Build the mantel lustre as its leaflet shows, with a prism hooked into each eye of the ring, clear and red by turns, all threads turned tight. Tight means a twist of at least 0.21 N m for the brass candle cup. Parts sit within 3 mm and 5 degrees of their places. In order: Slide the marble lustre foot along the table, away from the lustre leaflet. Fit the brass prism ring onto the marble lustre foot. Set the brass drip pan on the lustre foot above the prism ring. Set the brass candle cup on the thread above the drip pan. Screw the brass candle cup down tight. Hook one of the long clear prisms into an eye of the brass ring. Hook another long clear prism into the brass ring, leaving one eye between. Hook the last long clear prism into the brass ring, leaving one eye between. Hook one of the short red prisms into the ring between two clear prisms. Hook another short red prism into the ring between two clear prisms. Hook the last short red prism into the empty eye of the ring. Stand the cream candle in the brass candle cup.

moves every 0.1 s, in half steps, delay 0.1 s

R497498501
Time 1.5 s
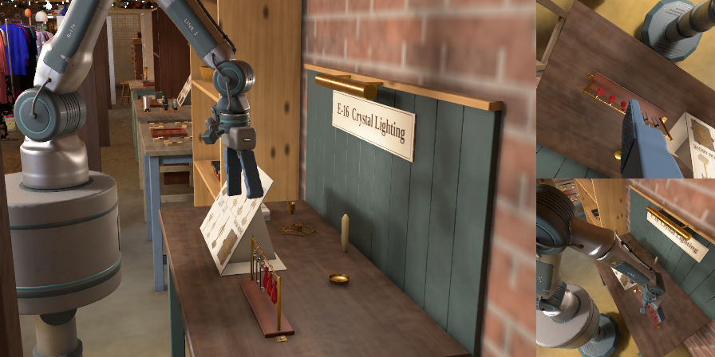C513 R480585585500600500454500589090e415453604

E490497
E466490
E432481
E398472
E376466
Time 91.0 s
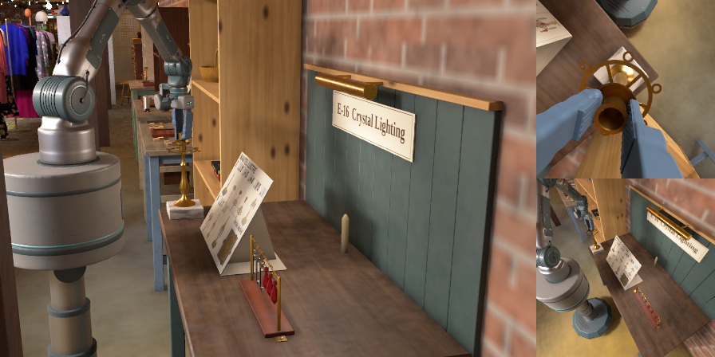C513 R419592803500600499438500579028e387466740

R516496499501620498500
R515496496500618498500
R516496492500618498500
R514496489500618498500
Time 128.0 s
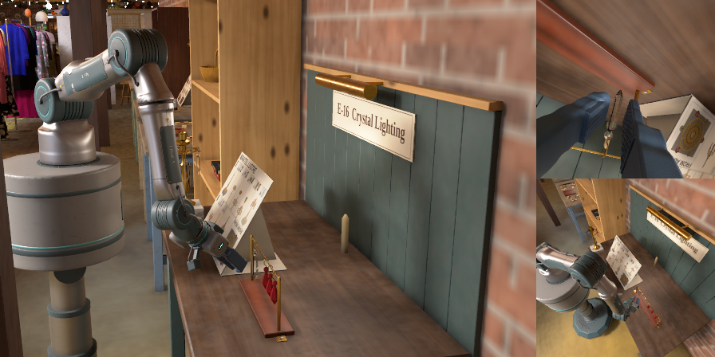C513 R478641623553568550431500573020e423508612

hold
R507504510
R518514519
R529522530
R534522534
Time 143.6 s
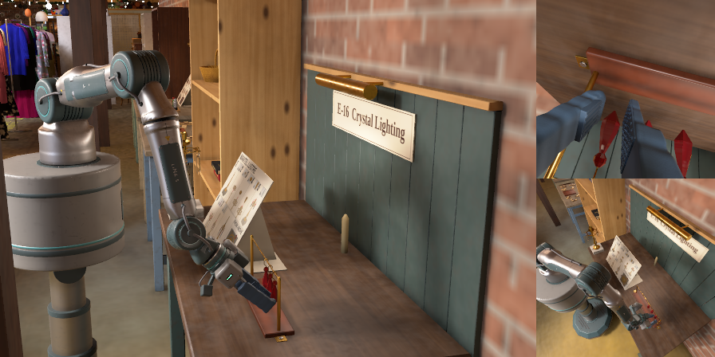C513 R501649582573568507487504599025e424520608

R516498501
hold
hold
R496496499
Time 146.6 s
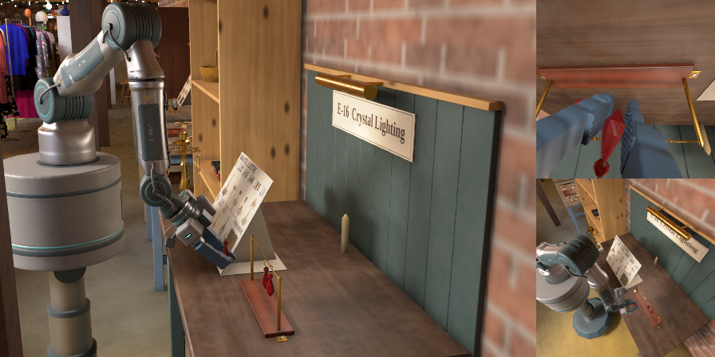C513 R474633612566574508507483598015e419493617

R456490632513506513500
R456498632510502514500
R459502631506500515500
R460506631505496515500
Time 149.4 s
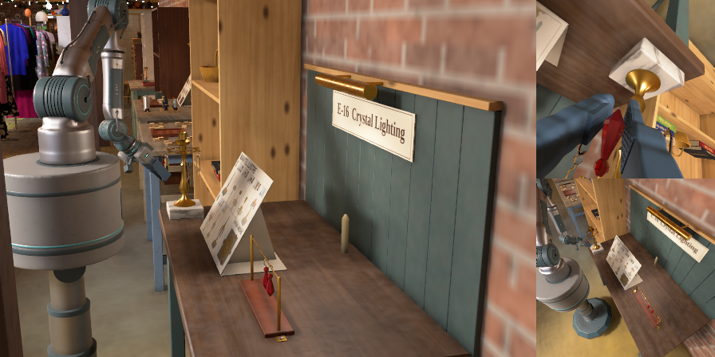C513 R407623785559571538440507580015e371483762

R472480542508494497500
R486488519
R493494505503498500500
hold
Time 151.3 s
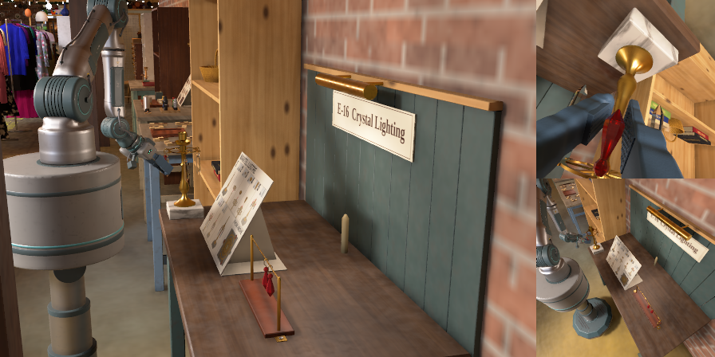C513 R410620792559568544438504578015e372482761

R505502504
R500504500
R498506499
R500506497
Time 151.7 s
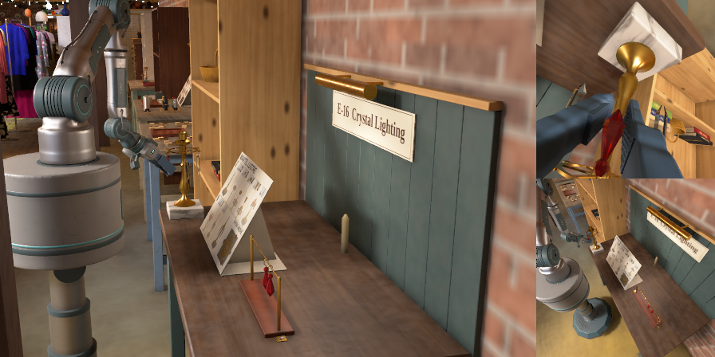C513 R411621794559568543438504578015e372483761

R498504496
R498502496
hold
hold
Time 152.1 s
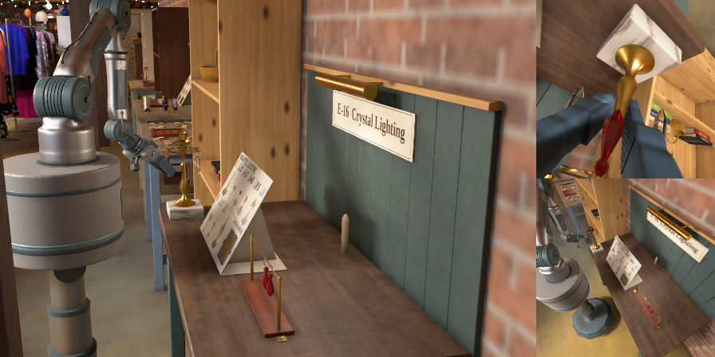C513 R411623794559568543438504578015e372484762

hold
R500498497500500500515
hold
hold
R497496497
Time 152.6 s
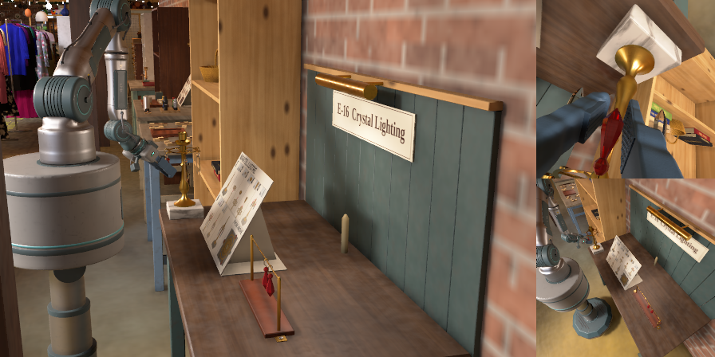C513 R411623794559568543438504578029e372484762

hold
R497498500
R496498502
hold
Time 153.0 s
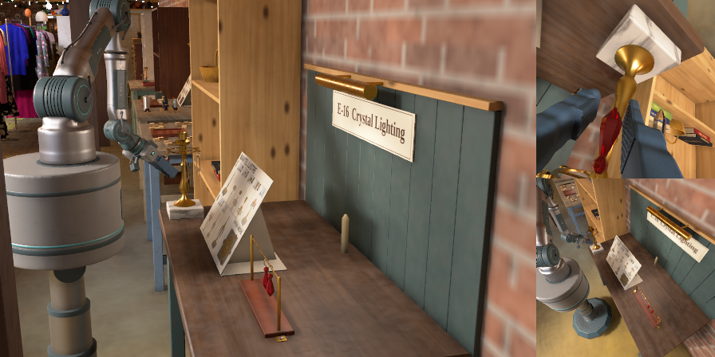C513 R411623794559568543438504578030e372484762

hold
hold
R480498483
R462498464
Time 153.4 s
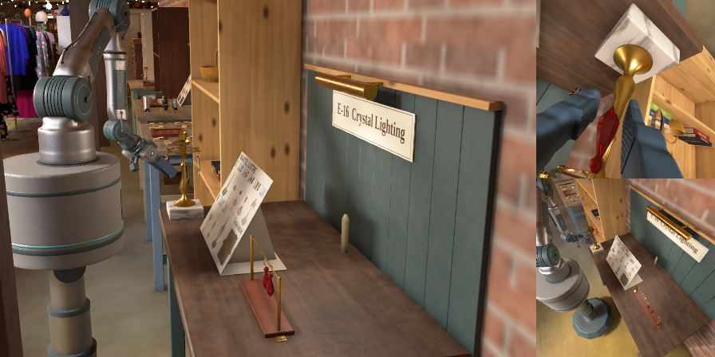C513 R411623794559568543438504578030e372484763

R455504436497502500500
R469514417495502503500
R516528405492506509500
R565538402491512513500
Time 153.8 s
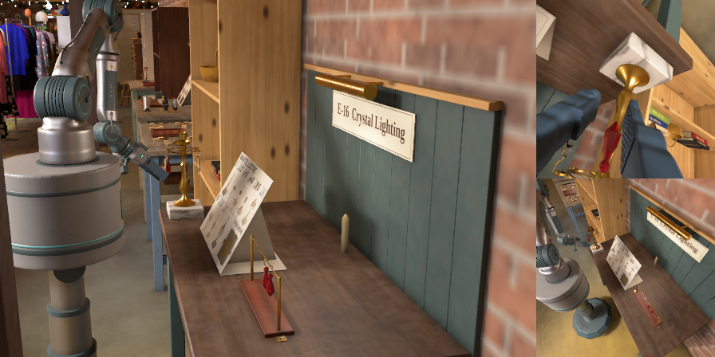C513 R403624783559569542439505579030e366485764

R592542402493518515500
R591542403496518517500
R580538402501520518500
R574532401504520519500
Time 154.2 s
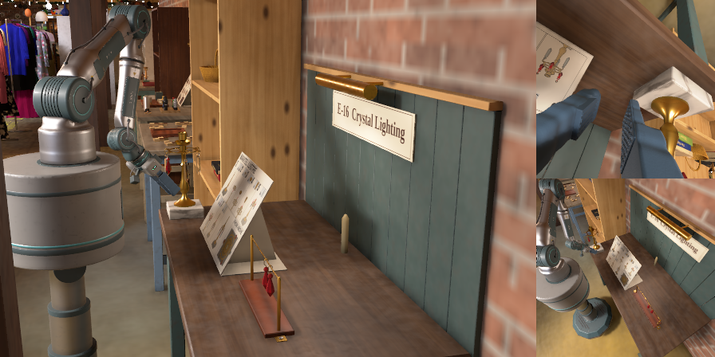C513 R419633764555577532446503584030e391491761

R566526397506520517500
R560520398509522518493
R552514398512522517500
R548510401515522517500
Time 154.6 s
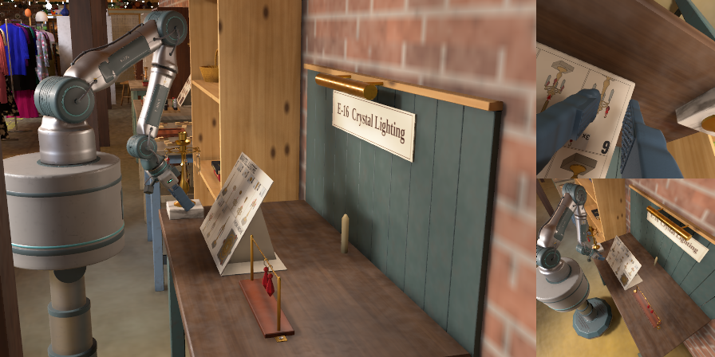C513 R433639744549583528459493591030e421495744

R543508400517522514500
R540506401518524511500
R536502401521522508500
R535500402521522507500
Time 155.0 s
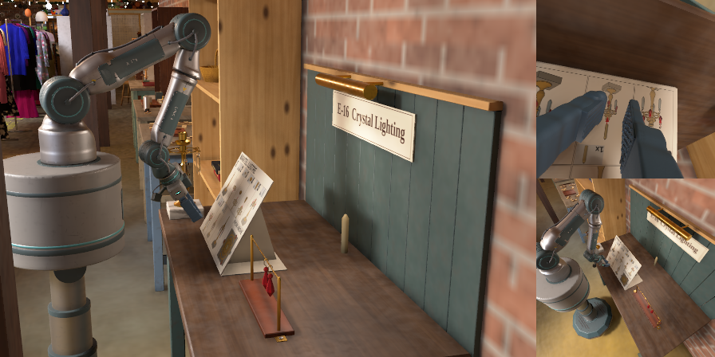C513 R443641724545584531476479595023e441497714

R533498400522522503500
R533496400522520502500
R531494398522520499500
R531492394521518494500
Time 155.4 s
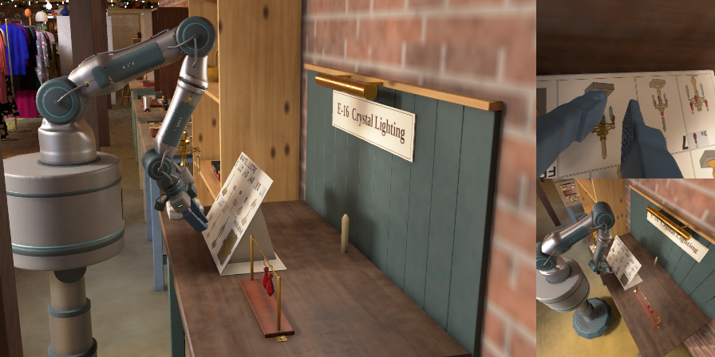C513 R450641703547580537491463592023e449500678

R530492388522516488500
R533490382521512485500
R534490375516506481500
R535488373512500477500
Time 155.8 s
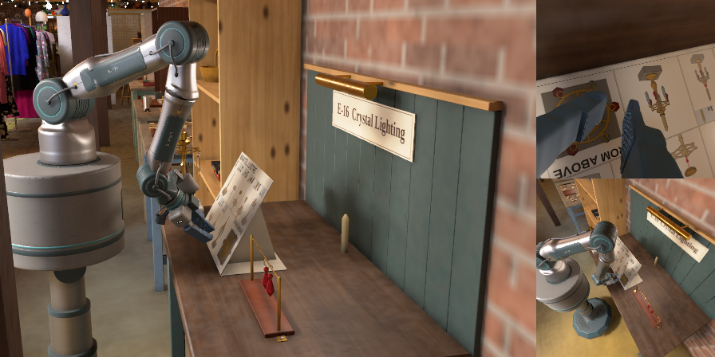C513 R457640680556570543498449586023e442503642

R534490374507494476500
R533492372499488475500
R535494371490482474500
R535496373485478476500
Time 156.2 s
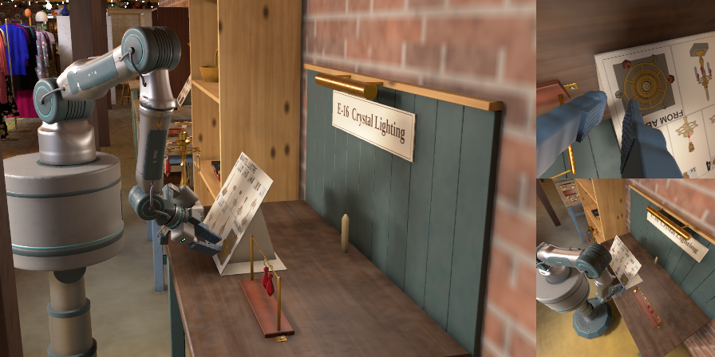C513 R465639653565558549486446583023e427507617

R536496374480474477500
R536498373476472479500
R537502374470470481500
R538506373467470484500
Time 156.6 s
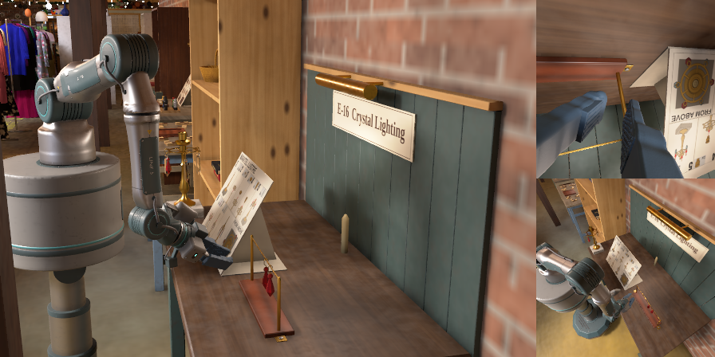C513 R473638626565554554462461584023e418511606

R542508374465470486500
R541510375463472489500
R541512383465476491500
R537512396468480493500
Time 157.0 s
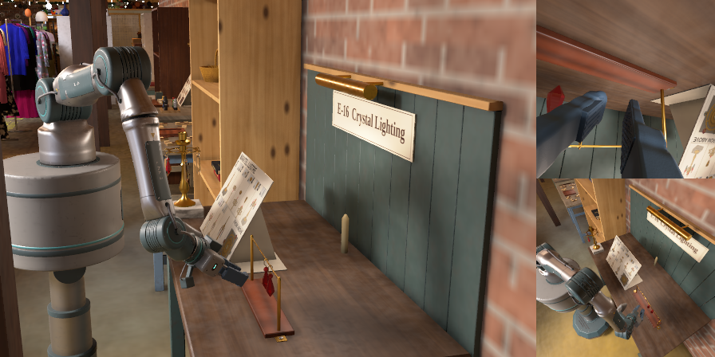C513 R481640600558560554441486579023e416518601

R528510423475486494500
R520504449481492495500
R509500478
hold
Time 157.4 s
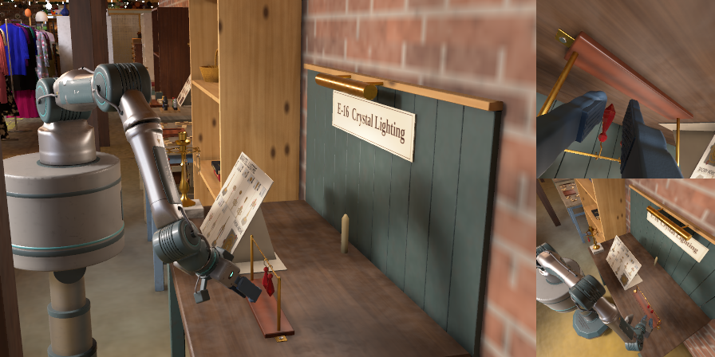C513 R487643582555567550431502573023e416526599

hold
hold
hold
hold
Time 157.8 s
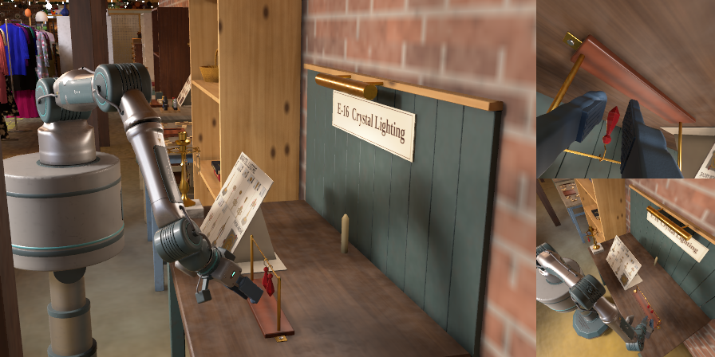C513 R488643582555568549432503573023e416526599

hold
R496496504
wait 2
R497498503
hold
R500500506
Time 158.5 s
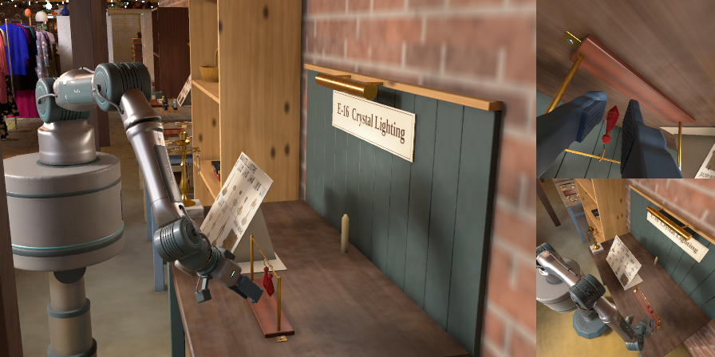C513 R488643582555568549432503573023e416526600

R511508514
R521518524
R531524531
R534520534
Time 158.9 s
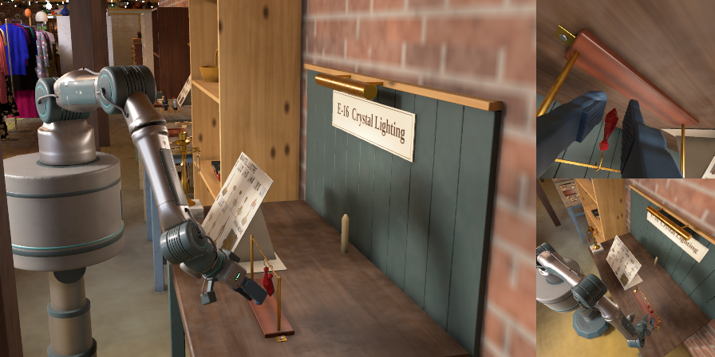C513 R491646585555568549432503573023e418527601

R534514534
R528508531
R524502527499500499500
R517500520499500499487
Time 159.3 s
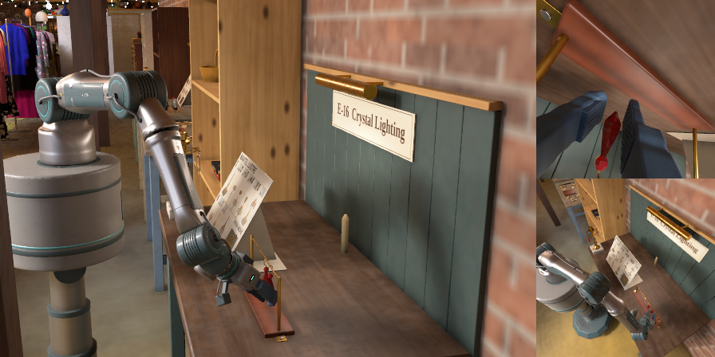C513 R499649592555568549432503573023e423531604

R510498510
R503496500
R500496497
hold
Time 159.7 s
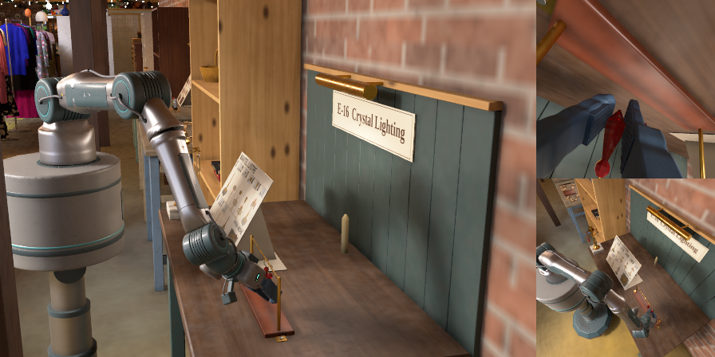C513 R501649593555568548432504573014e425531606

hold
R496496501500500500496
hold
R497496500
R499494501
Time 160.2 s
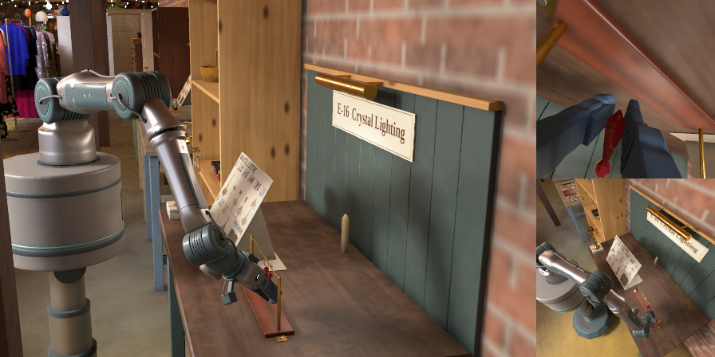C513 R501649593555568548432504573013e425531606

R499488501
R496482501
R494482500
R492484497
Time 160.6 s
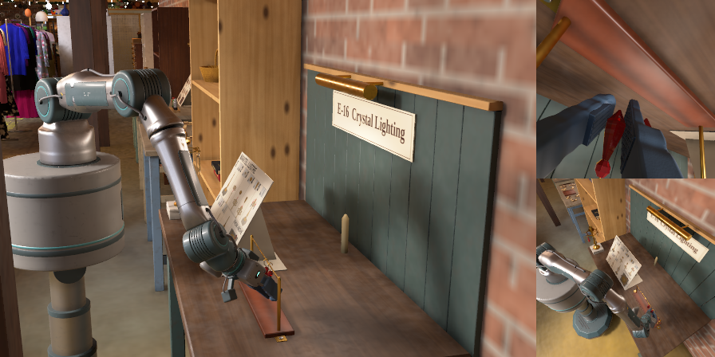C513 R501647593555568548432504573013e425530606

R484488493
R476488487
R465484479
R451476473501504501500
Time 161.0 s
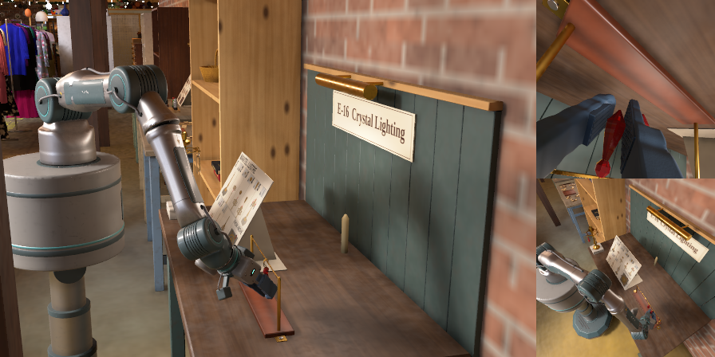C513 R498645591555568548432504573013e423527605

R435462468504516507500
R431448488507526513500
R444434536510526519500
R463428587511522523500
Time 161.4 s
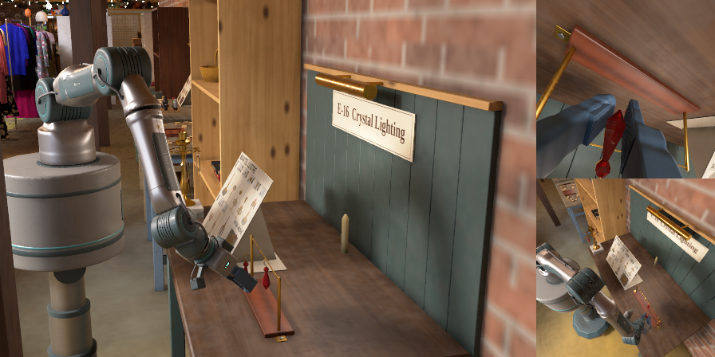C513 R485638587557570543442497581013e416517602

R478426616509518524500
R482428621507516522500
R481430621504516521500
R482430619501516520500
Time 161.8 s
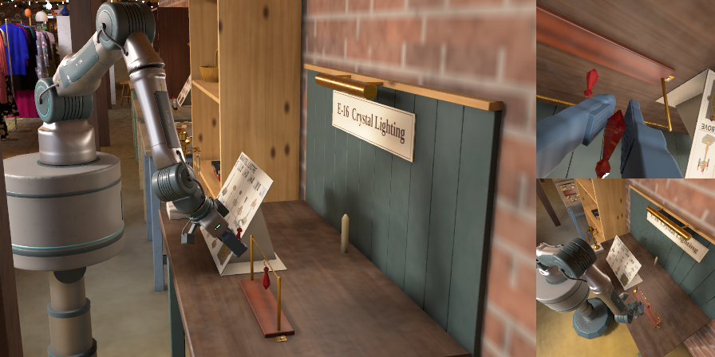C513 R481623609552576539455485588013e416493614

R480430622497516520500
R478434623494514519500
R476440624494514517500
R473446623492512515500
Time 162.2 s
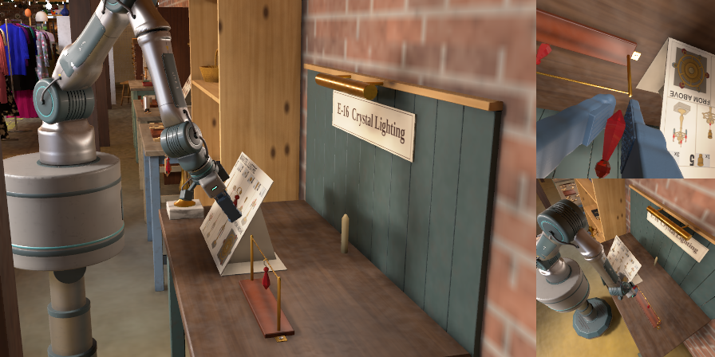C513 R477610634545584530469483593013e415473635

R470450624489510514500
R468454626488506512500
R468458628484500509500
R467460626482494507500
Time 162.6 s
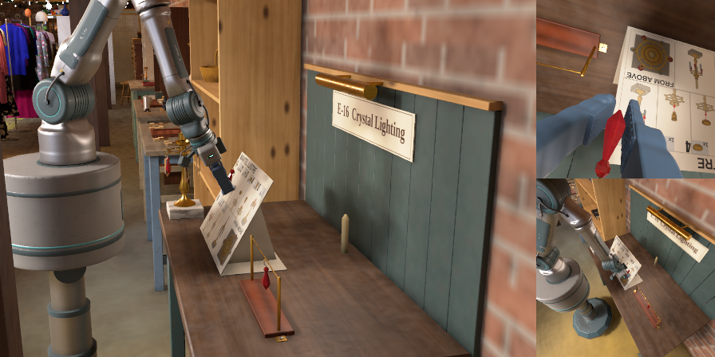C513 R471600659540590520477489597014e408458658

R465462626481490504500
R464466625482486500500
R465468627480482497500
R465470623480480496500
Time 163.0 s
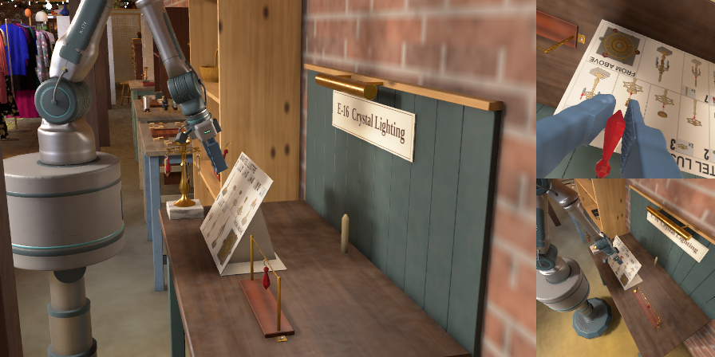C513 R465593685537592509470503595014e398450678

R469474612483482494500
R471478601488486493500
R472480604492488489500
R469476614491490487500
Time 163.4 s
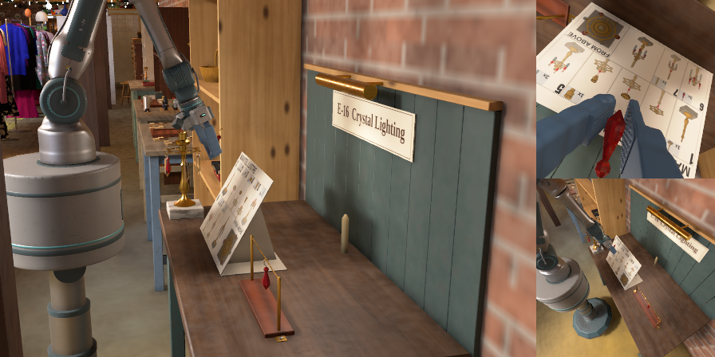C513 R459588708541591502461516590014e389447690

R467474625491496486500
R464474630495502485500
R463476629499506486500
R464476627502508485500
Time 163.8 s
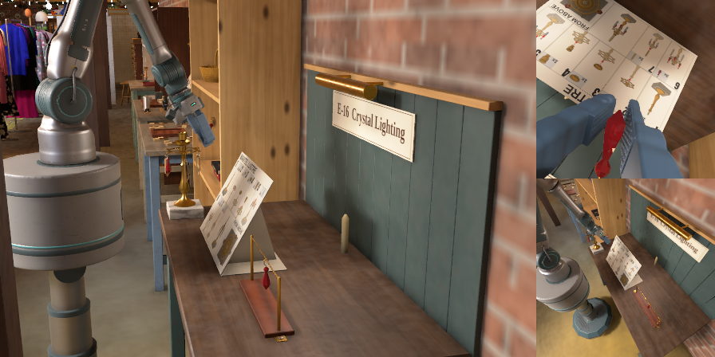C513 R451583737551586496463526589014e381447704

R464478628505510484500
R466480628505514482500
R465480629507518483500
R463478627511520483500
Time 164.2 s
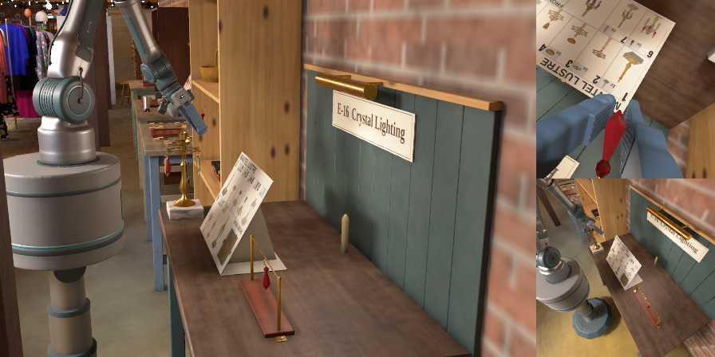C513 R445579760560580493474527592014e378449715

R464478627514522485500
R464480626517524486500
R462484627517528487500
R461486626520530487500
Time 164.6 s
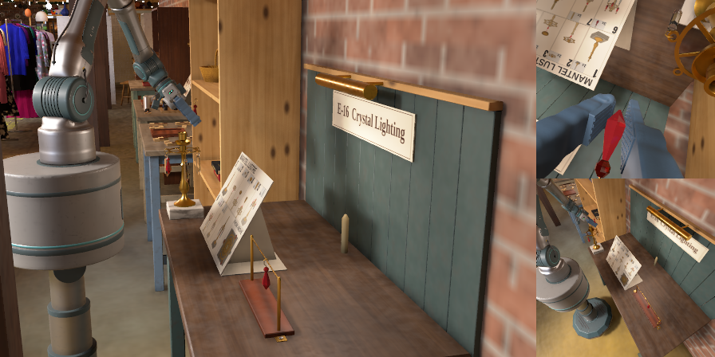C513 R437575787566574490493520598014e374456731

R460490626521530488500
R461494626524530489500
R459502626524532493500
R457508625526532495500
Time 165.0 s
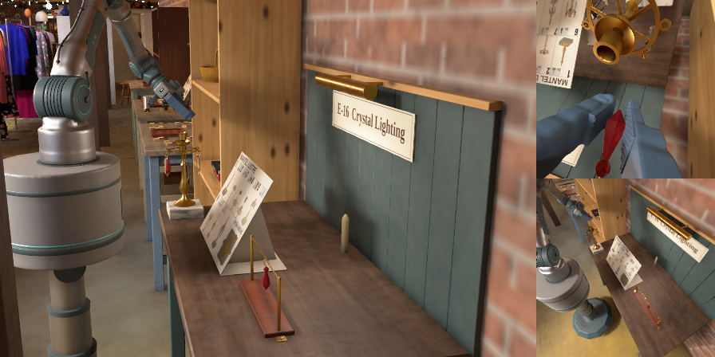C513 R429574814569571484517505598014e370468748

R457524620524532496500
R457542611524530496500
R463574578516530498500
R471602536507532501500
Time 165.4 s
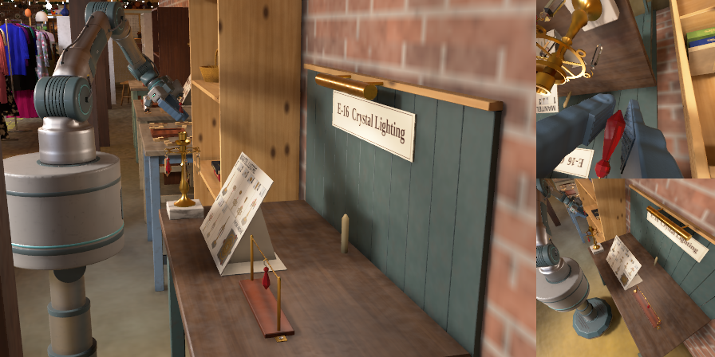C513 R419581839566572480540490591014e367487765

R485620486495534503500
R495620446488534503500
R503610423482534503500
R504594419481532502500
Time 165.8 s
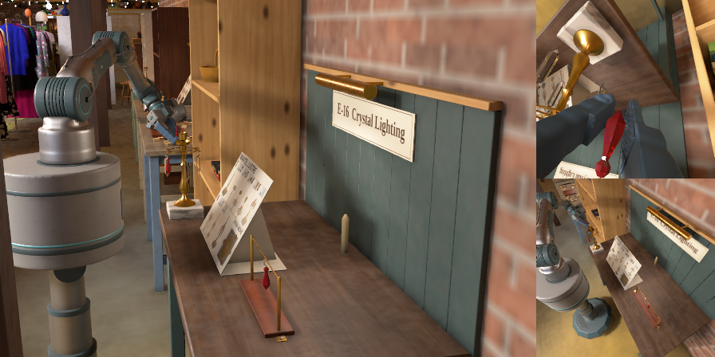C513 R416605835558572461561494579014e368510776

R503574434483524502500
R504550451489516502500
R499526470493510501500
R499508484
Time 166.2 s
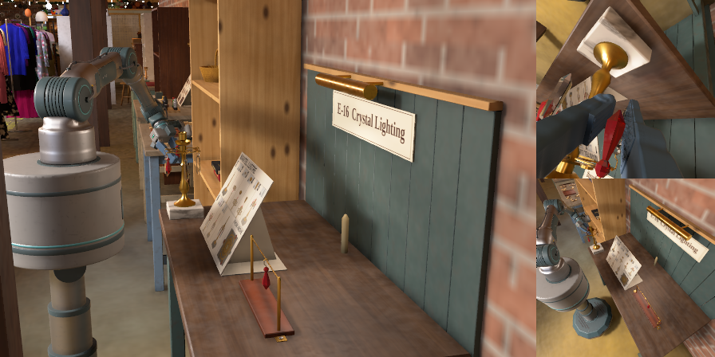C513 R417619823549568445572503569014e372523779

hold
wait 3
R500496494
R500496492
hold
